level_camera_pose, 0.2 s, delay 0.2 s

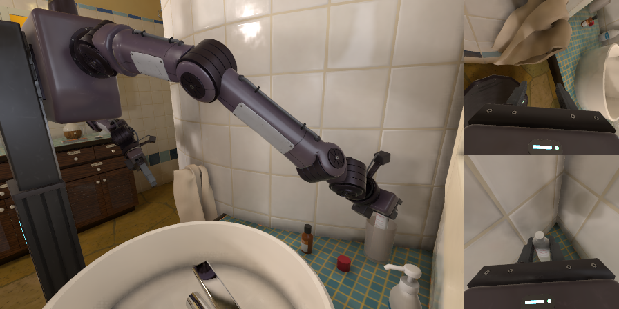R 379 313 520, 69 62 37, 47 0 -88, 29. L -306 306 773, 55 77 -32, 28 -53 -80, 60. Camera 451, -1 27 96, 100 4 0
R595578380569562537547500412029 L424577443555577468528447420060

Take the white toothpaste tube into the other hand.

R595570380569562537547500412000 L425574440559574468521447418060
